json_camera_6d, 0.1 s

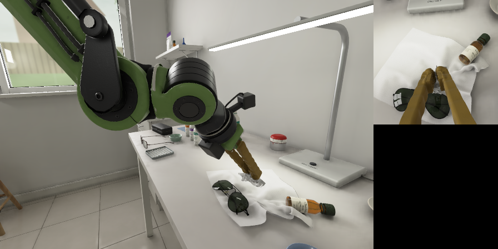R 149 107 396, 56 61 56, 59 17 -79, 2. Camera 293, -4 -97 -24
{"arm": {"position": [0.149, 0.107, 0.396], "rotation": [0.574, -0.774, 0.265, 0.594, 0.171, -0.786], "gripper": 0.002}}

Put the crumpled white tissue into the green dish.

{"arm": {"position": [0.136, 0.073, 0.407], "rotation": [0.567, -0.776, 0.276, 0.608, 0.168, -0.776], "gripper": 0.006}}
